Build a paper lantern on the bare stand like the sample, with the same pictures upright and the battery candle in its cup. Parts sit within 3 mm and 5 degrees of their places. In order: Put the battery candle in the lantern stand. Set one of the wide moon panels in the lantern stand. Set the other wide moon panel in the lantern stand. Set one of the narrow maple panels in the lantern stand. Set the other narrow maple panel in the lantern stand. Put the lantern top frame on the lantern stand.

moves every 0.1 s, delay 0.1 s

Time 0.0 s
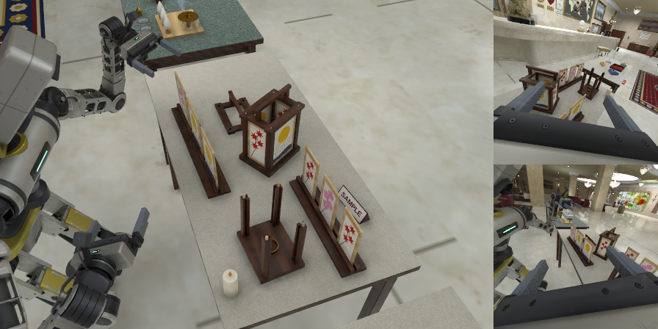C548 R435683380506519598593464501110e384727320 L443682518581521446444505417110e381740550

hold
R500498500 L500498500
R500494500e500494500 L500494500e500494500
R500488500e499487500 L500488500e500488499
R500482500e499482500 L500482500e500482499
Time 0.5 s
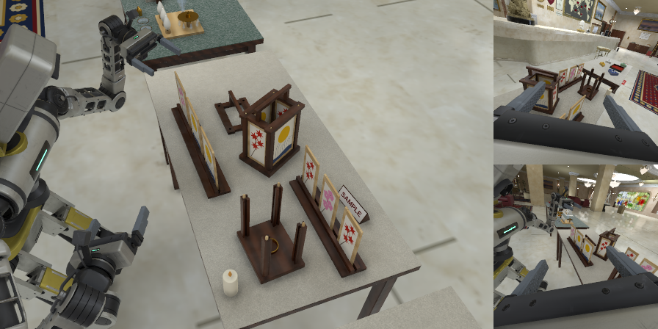C548 R435680380506519598593464501110e384724320 L443679518581521446444504417110e381737550

R500478500e501478500 L500478500e500478501
R500473500e503476500 L500473500e501473504
R500475500e502477500 L500475500e501475503
R500479500e500480500 L500479500e500479500
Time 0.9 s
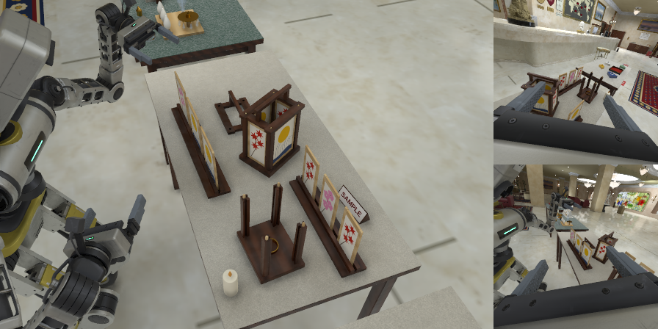C548 R435670380506519598593464501110e385714320 L443668518581521446444505417110e381727551

R500481500e499480500 L500481500e500481499
R500480500e500480500 L500480500e500480500
R500481500e500481500 L500481500e500481500
R500482500e500482500 L500482500e500482499
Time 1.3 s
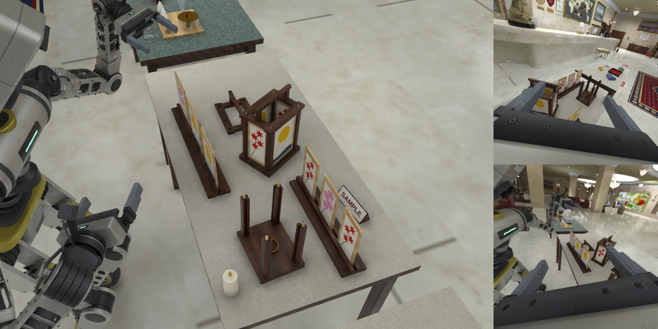C548 R435661380506519598593464501110e385705320 L443660518581521446444504417110e381718551

R500481500e500481500 L500481500e500481499
R500480500e500480500 L500480500e500480500
R500480500e500480500 L500480500e500480500
R500480500e500480500 L500480500e500480500
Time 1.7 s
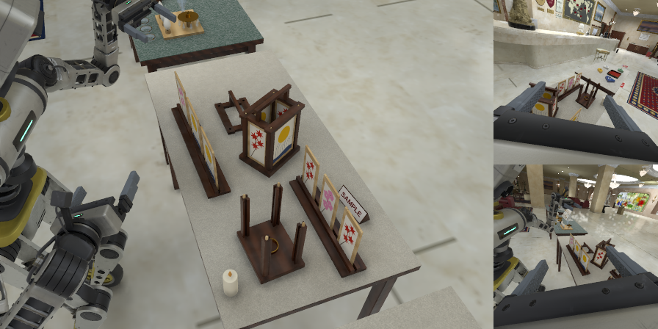C548 R435653380506519598593464501110e385697320 L443651518581521446444505417110e381710551

R500480500e500480500 L500480500e500480500
R500480500e500480500 L500480500e500480500
R500480500e500480500 L500480500e500481500
R500483500e498482500 L500483500e499483498
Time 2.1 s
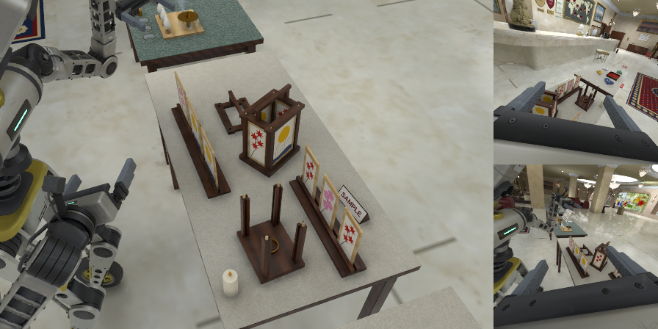C548 R435644380506519598593464501110e385688320 L443642518581521446444504417110e381701551

R500488500e496485500 L500488500e499488496
R500494500 L500494500e499494497
hold
L500500500
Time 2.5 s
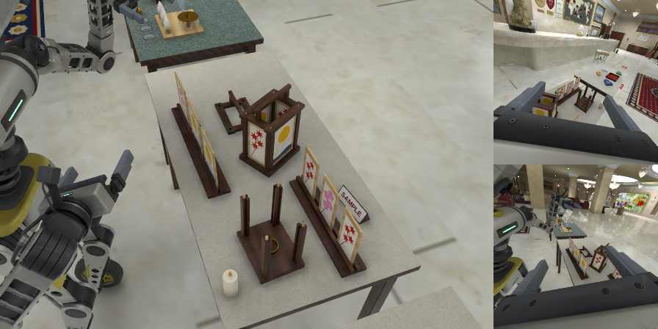C548 R435641380506519598593464501110e384684320 L443639518581521446444504417110e381698550

hold
hold
B502500500
B512500498
B527500496
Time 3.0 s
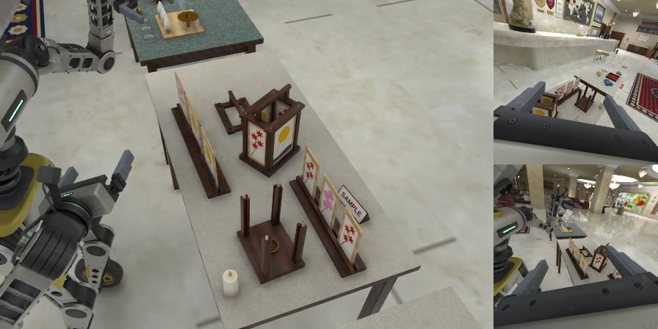C548 R435640380506519598593463501110e386684320 L443639518581521446444505418110e383698550

B536500495
B534500495
B522500497
hold
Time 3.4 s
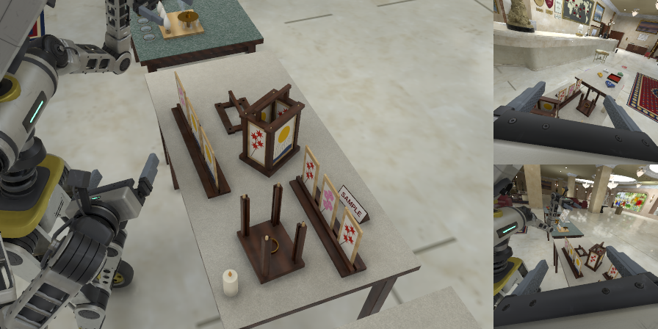C548 R449641378508519598593464500110e398684319 L459640515580522444442504418110e398698549

hold
hold
hold
hold
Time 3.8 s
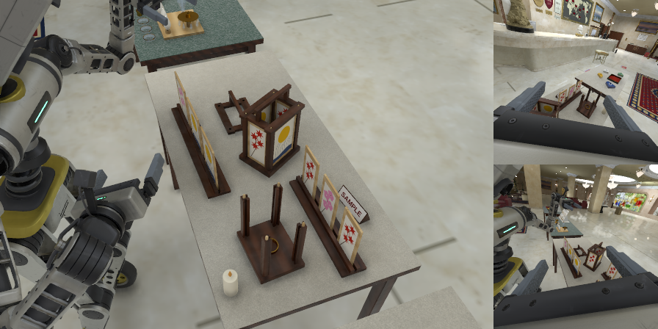C548 R449640378508519598593464500110e397684319 L459639515580521445442505418110e397698549

hold
hold
R505513501499504502500
R511528501497509504493
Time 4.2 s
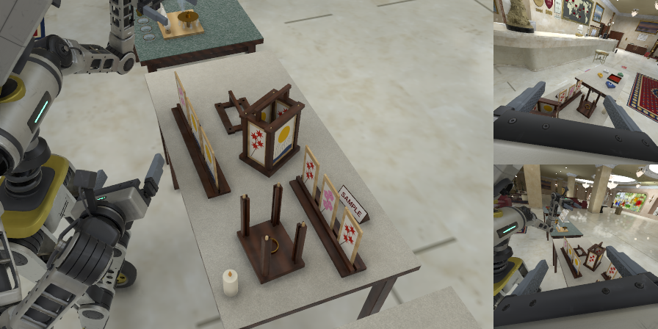C548 R450643378510520598594465498110e396685318 L459639515580521445442504418110e397698549

R515540502496513505500
R518547502495516507496
R520551502495517508500
R520551502495517507496
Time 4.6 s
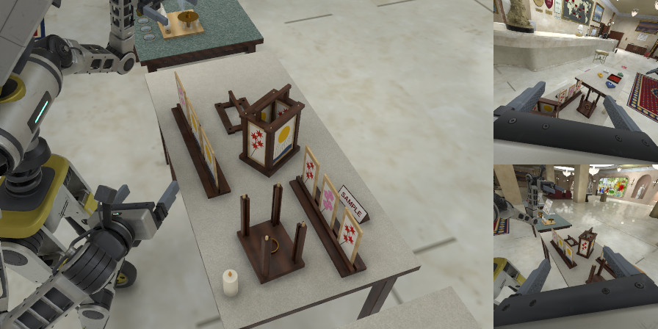C548 R458662379529528592594473479099e385690317 L459639515580521444442504418110e397698549

R519551501496517507500
R519551501496517508496
R519551501496517509500
R519551501496517509496
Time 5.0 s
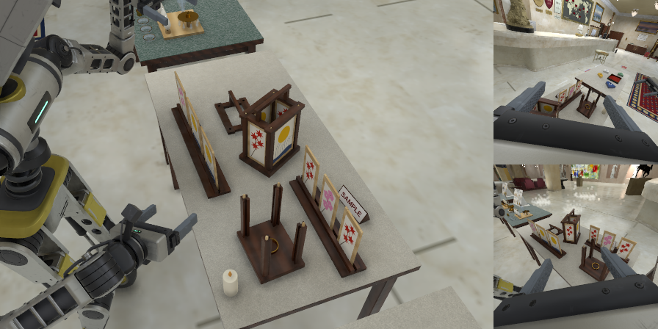C548 R466685380547538580588482457091e378693316 L459639515580521445442505418110e397698549

R518552501496517508500
R518552500497517508496
R518551500497517508500e501514509
R518551500497517509495e505518513
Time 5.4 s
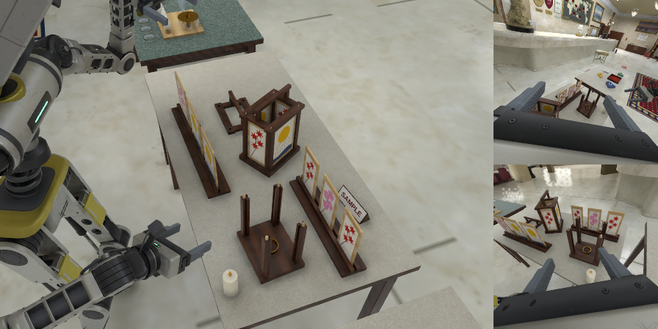C548 R474707380560548564577490437083e376698319 L459639515580521445442505418110e397698549

R518551501498517509500
R517551500498517509496
R517551500498517509500
R516549500498516508500
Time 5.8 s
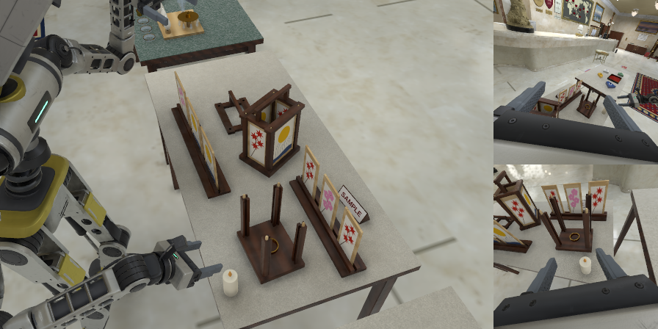C548 R482729380566558547559497419074e379707327 L459639515580521445443505418110e397698549

R513541500498514507500
R509530500499510505500
R505515500499506503500
R502505499499502501497
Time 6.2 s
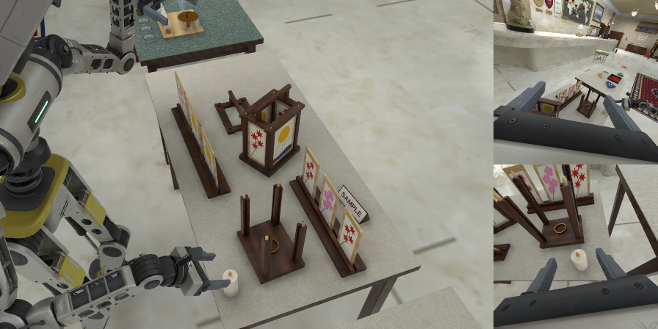C548 R486743381568564536546500411074e382714335 L459639515580521445442505418110e397698549

R500500500500500500497
hold
hold
hold
R504510502
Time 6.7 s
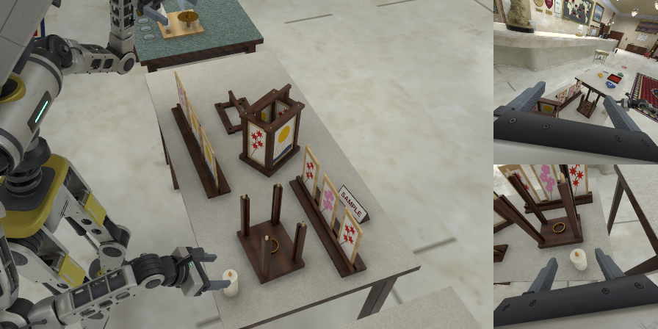C548 R486743381568564536546500411071e382714335 L459639515580521445442505418110e397698549

R509521504
R512527506
R512528507
R511527507
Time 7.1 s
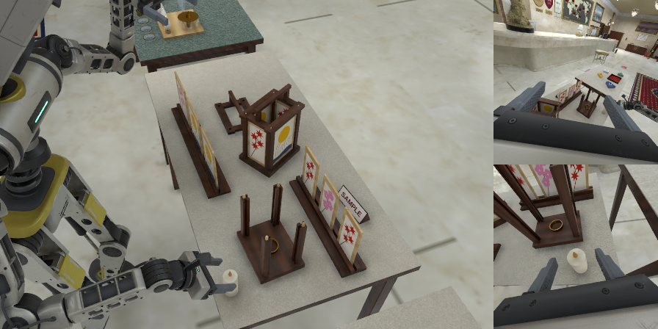C548 R491753383568564536546500411071e385717340 L459639515580521445442504418110e397698549

R510525505
R508519503
R505513503
R502506502
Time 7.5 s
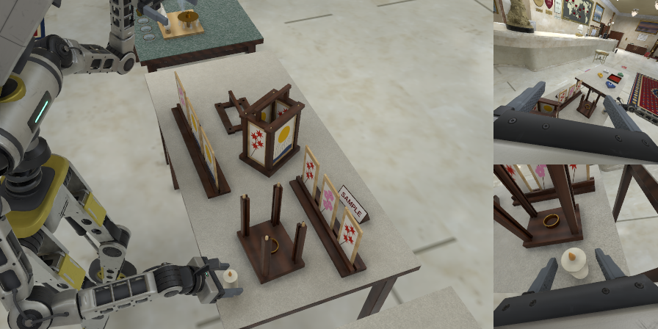C548 R494762385568564536546500411071e388718344 L459639515580521445442505418110e397698549

hold
hold
R500500499500500500481
hold
R500500500
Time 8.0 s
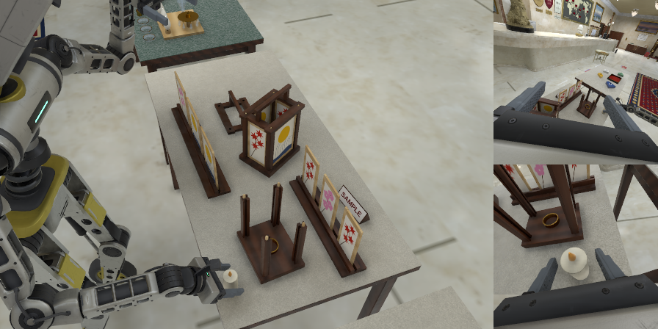C548 R494763385568564536546500411052e388718344 L459639515580521445442505418110e397698549

hold
R500500500500500500460
R500500500500500500460
R500500500500500500490
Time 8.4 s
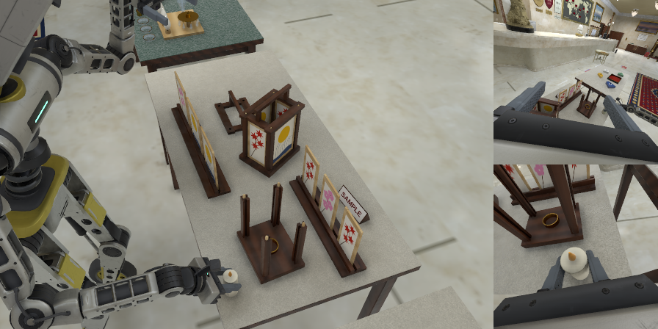C548 R494762385568564536546500411039e388718344 L459639515580521445442505418110e397698549

R500500500500500500490
R500500500500500500490
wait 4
R500488500
R500474500
R500465500
R501462500
